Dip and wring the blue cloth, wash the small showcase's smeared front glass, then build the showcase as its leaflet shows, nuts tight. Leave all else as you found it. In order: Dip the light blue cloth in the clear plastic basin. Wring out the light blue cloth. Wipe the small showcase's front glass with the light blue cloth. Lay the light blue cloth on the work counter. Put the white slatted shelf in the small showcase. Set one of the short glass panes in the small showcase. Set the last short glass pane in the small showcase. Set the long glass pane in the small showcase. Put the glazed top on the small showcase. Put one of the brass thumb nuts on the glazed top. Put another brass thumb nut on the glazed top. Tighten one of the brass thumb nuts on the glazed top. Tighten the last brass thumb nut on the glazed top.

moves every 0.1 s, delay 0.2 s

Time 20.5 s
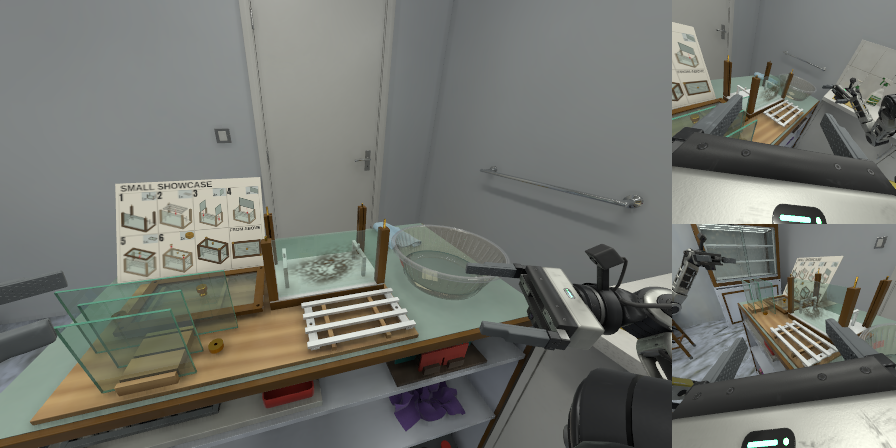C524 R555566327404508528526481595110e592594249 L427543298571507570571491430110e398590210 E466524

hold
R500498500 L500498500
R500492500e500492500 L500492500e500492500
R500484500e500483500 L500484500e500483500
R500477500e501478500 L500477500e499478500
R500475500e502478501 L500475500e498477502
R500477500e501479501 L500477500e499478501
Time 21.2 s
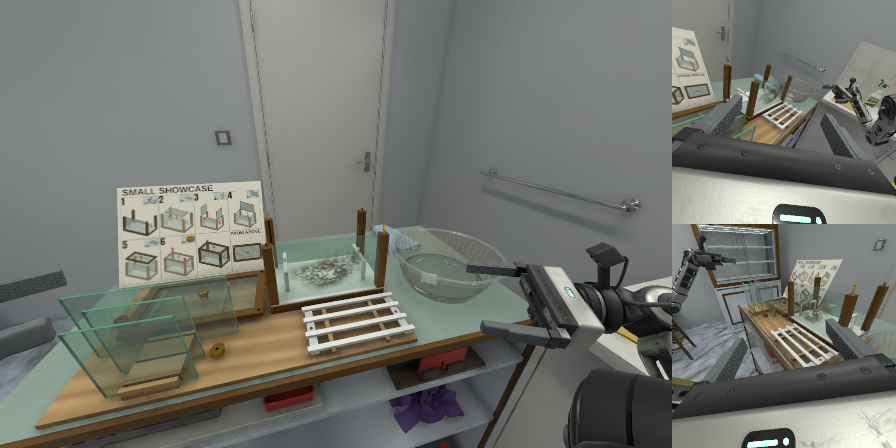C524 R555565327404508528526481595110e592595250 L427542298571507570571491430110e398591210 E466524

R500479500e500480500 L500479500e500479500
R500479500e500480500 L500479500e500480500
R500480500e500480500 L500480500e500480500
R500481500e499480500 L500481500e501480500
R500482500e499480499 L500482500e501480499
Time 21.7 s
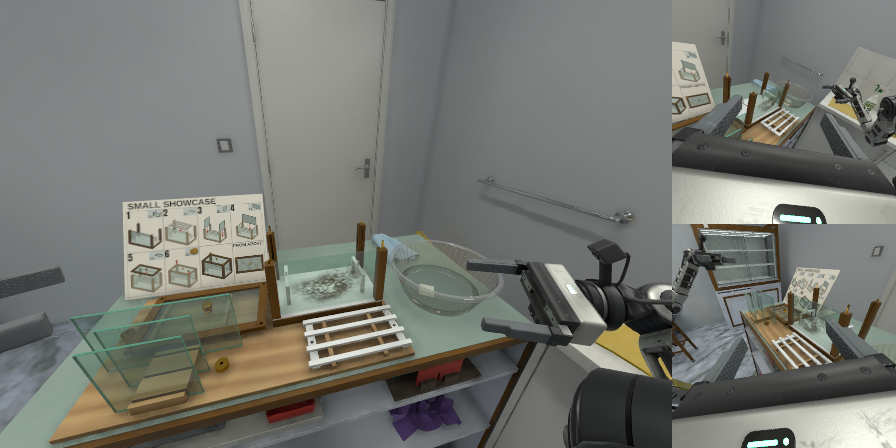C524 R555564327404509528526481595110e593595250 L427541298571507571571491430110e397590210 E466524

R500485500e498481498 L500485500e503483497
R500492500e498488498 L500492500e502490498
hold
hold
hold
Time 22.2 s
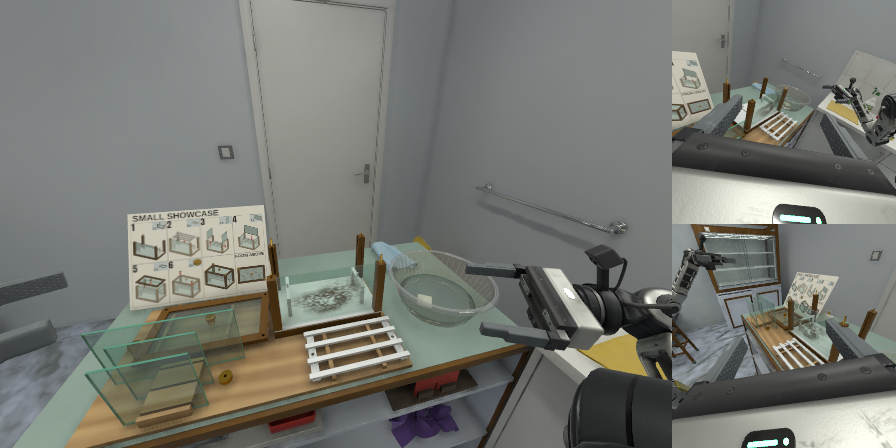C524 R555566327404508528526481595110e592594249 L427543298571507571571491430110e398590210 E466524

hold
hold
R500500500 B500500497
B499500492
L500500500 B499500485
B498500478
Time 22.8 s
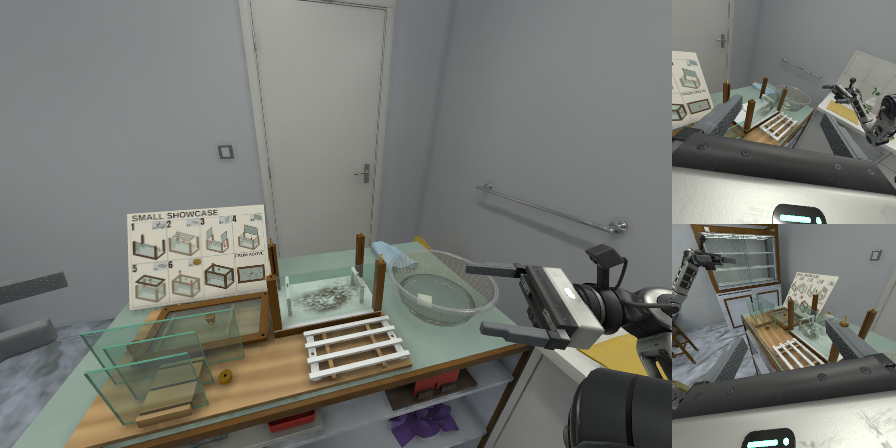C524 R555566327404508528526481595110e592594249 L427543298571507570571491430110e398590210 E466524

B497500470
R501500500 B497500464
L501500500 B497500458
B496500452
B495500446
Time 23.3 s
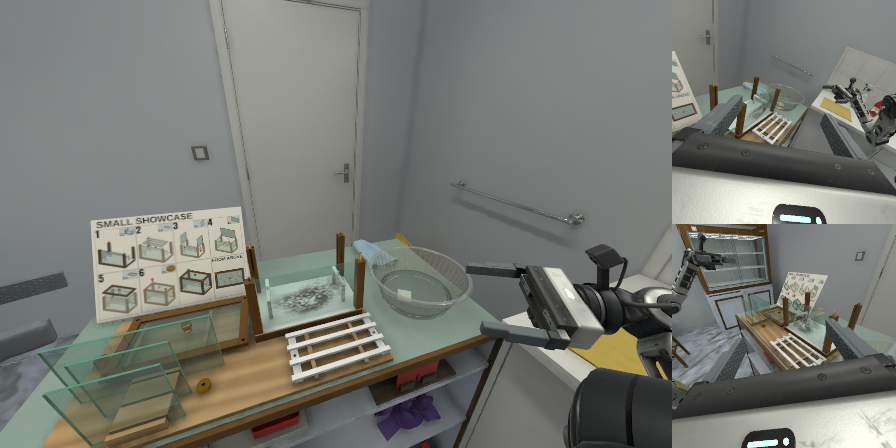C524 R555566327404508528526481595110e592594250 L427543298571507570571491430110e398590210 E466524

R501500499 B495501440
B495501436
B494500431
L500500501 B494500427
B493500424
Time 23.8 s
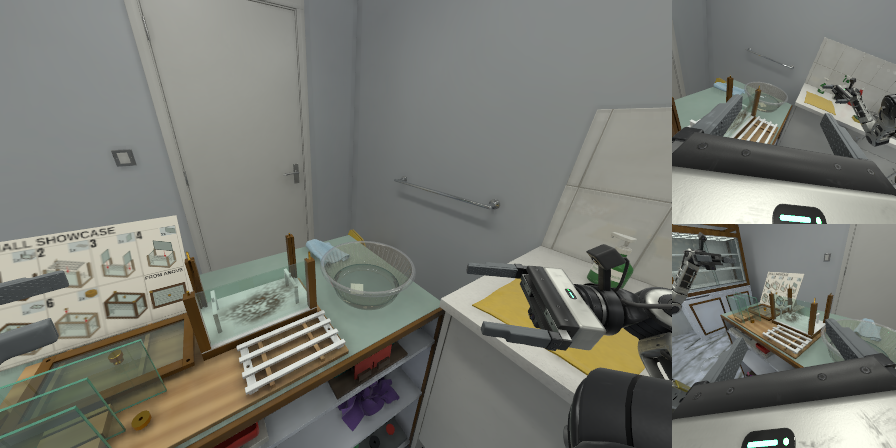C524 R555566327404509528526481595110e592594249 L427543299571507570571491430110e398590210 E466524

B493501422
B493501419
B493501417
R500500500 B493500415
B493500415
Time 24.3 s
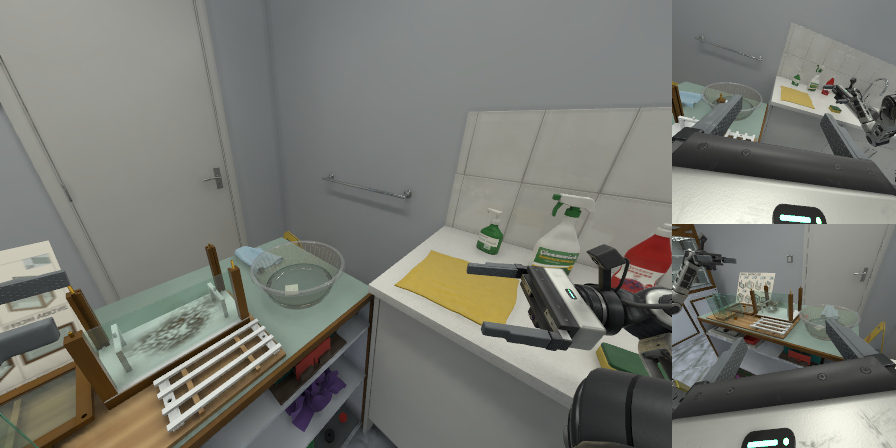C524 R555566327404508528526481595110e592594249 L427543299571507570571491430110e398590210 E466524

B493501415
B493501416
B493501417
B493500419
B494500421
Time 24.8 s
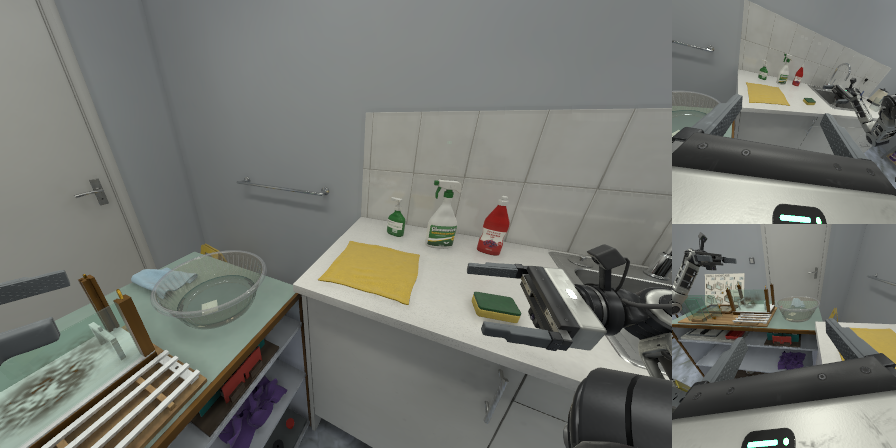C524 R555566327404508528526481595110e592594249 L427543299571507570571491430110e398590210 E466524

B494500424
B494501427
B494501431
B494500436
B495500441
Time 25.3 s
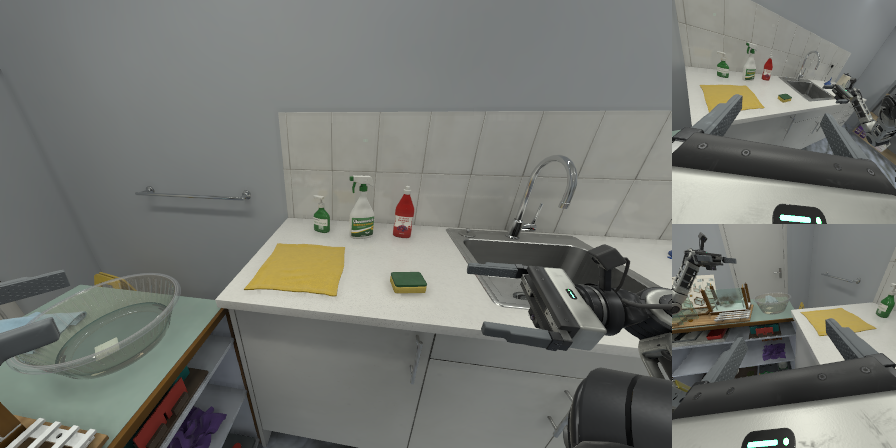C524 R555566327404508528526481595110e592594249 L427543299571507570571491430110e398590210 E466524

B496500446
R499500500 B496500451
L499500499 B496500457
B497500464
B498500471
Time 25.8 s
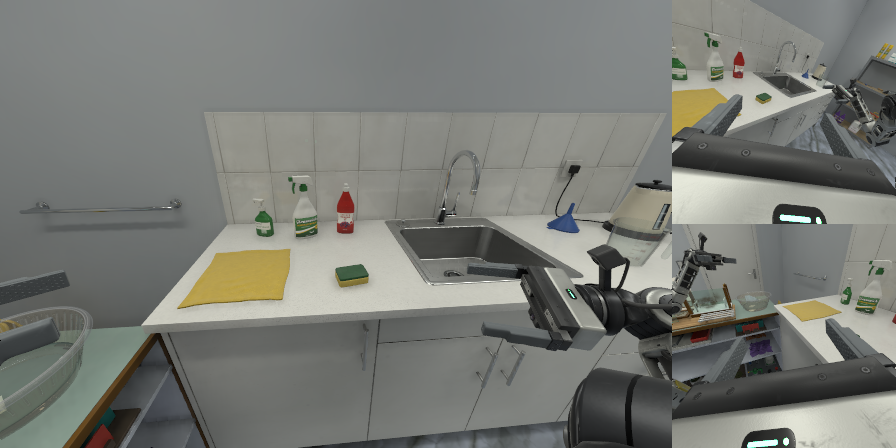C524 R555566327404509528526481595110e592594249 L427543299571507570571491430110e398590210 E466524

R499500501 B498500478
B498500484
R499499500 L500500499 B499500491
B502500497
L499500500 B511500500
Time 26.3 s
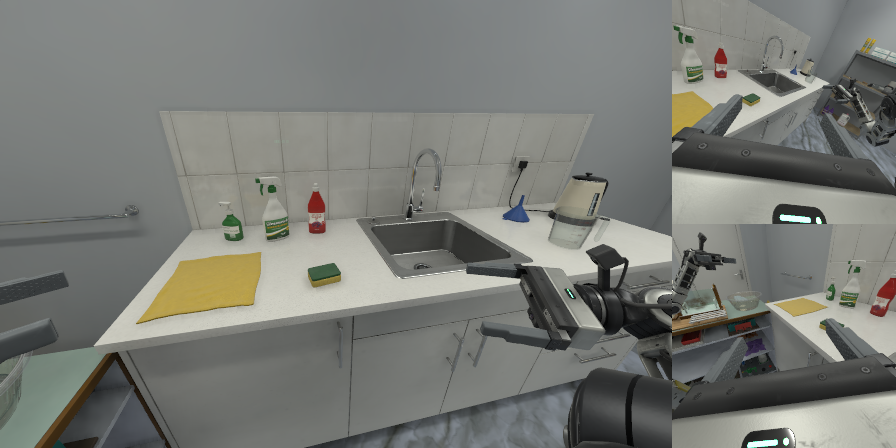C524 R555566327404508528526481595110e592594249 L427543299571507570571491430110e398590210 E466524

B523500501
R499501502 B536500500
B546500500
B554500500
B560500500
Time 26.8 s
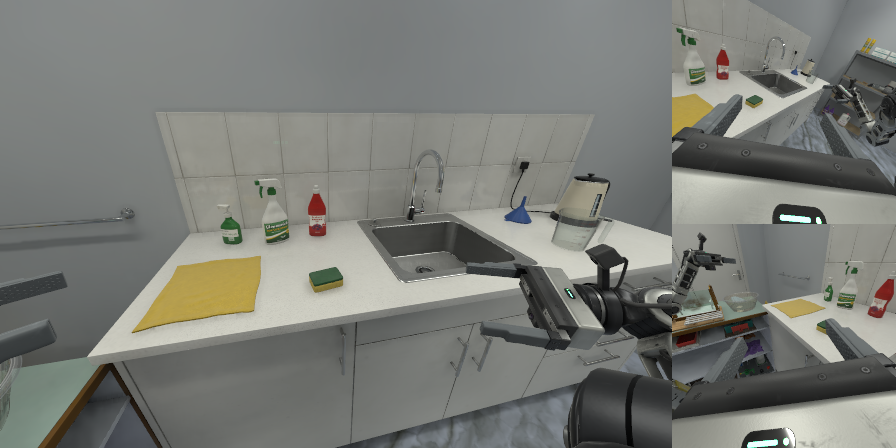C524 R555565327404508528526481595110e592594250 L427543298570507571571491430110e398590210 E466524

B564500499
B565500499
B562500500
B557500500
B550500500
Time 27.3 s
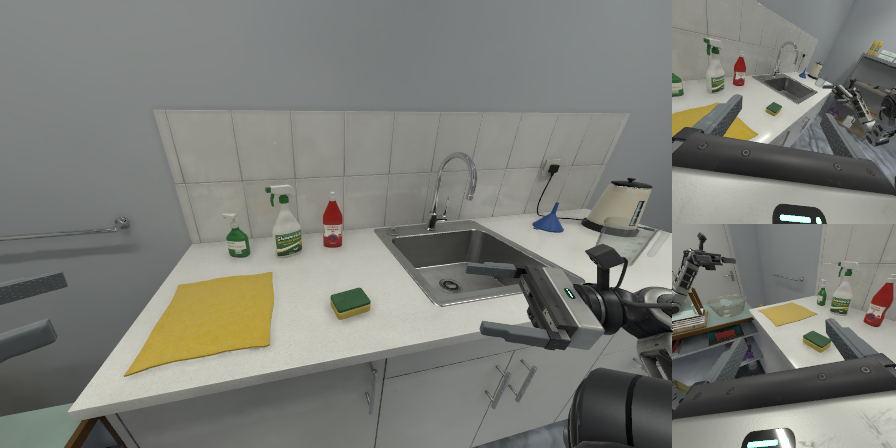C524 R555566327404509528526481595110e592594249 L427543298571507571571491430110e398590209 E466524

B540500500
B529500500
B517500500
B506500501
B500500505
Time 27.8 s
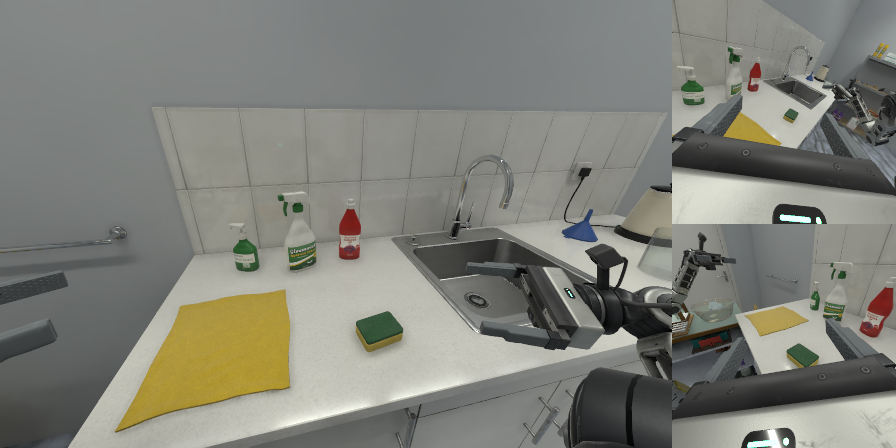C524 R555566327404509528526481595110e593594249 L427543298571507570571491430110e399590209 E466524

B499500511
B501500517
B503500524
R499500501 L499500500 B504500530
B504500536
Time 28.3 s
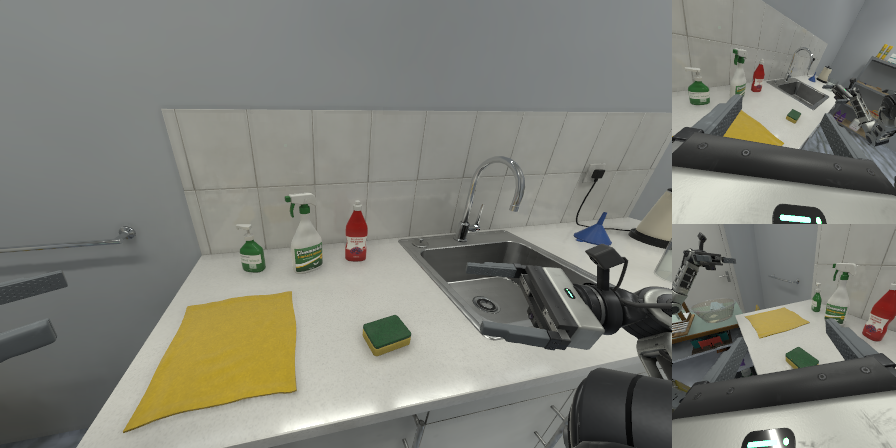C524 R555566327404508528526481595110e592594250 L427543298571507571571491430110e398590210 E466524

R499500500 B504500541
B505501547
B506501553
B506500558
B506500562
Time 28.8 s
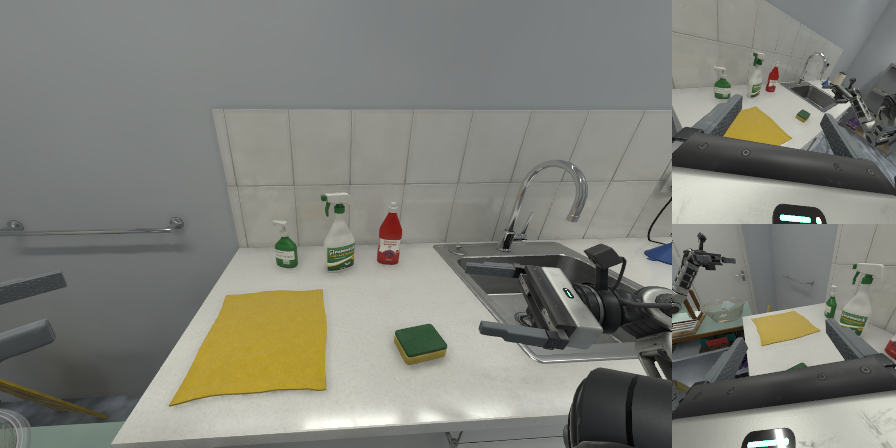C524 R554566327404508528526481595110e592594250 L427543298571507571571491430110e398590210 E466524

L500500499 B506500566
B506501570
R499500500 B507501574
B507500577
B508500580
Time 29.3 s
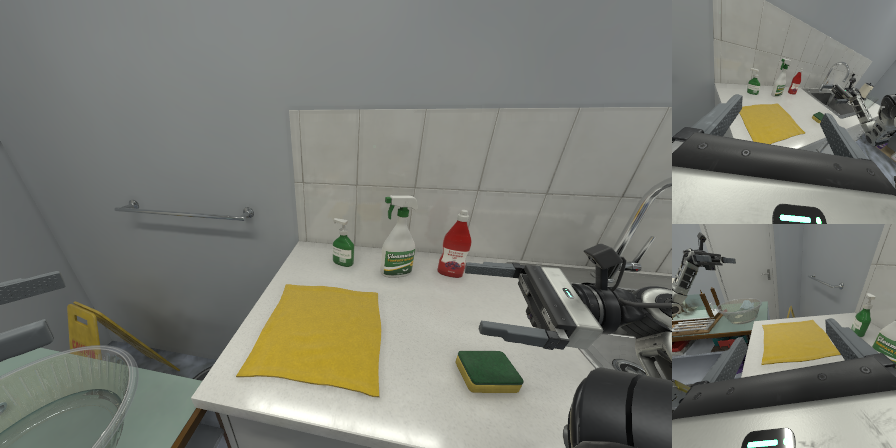C524 R554566327404508528526481595110e592594250 L427543298570507571571491430110e398590209 E466524

B508501582
B508501583
B508501584
B508500586
B508500586
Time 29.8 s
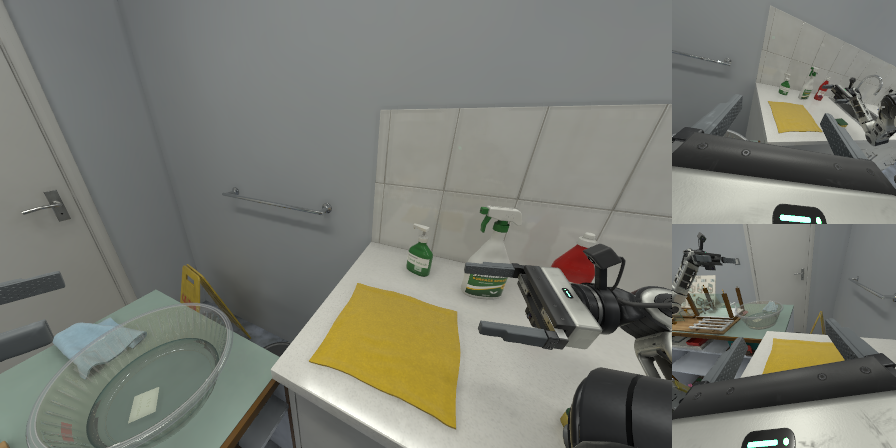C524 R554566327404509528526481595110e592594250 L427543298571507571571491430110e398590209 E466524

B508501585
B508501584
B508501584
B508500582
B507500579
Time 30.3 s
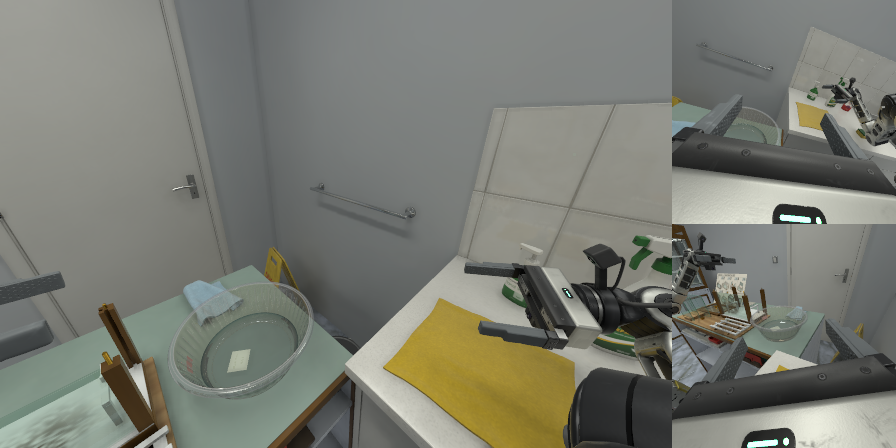C524 R554566327404509528526481595110e592594250 L427543298571507571571491430110e398590209 E466524

B507501576
B507501574
B507500570
B506500566
R501500500 B506500562
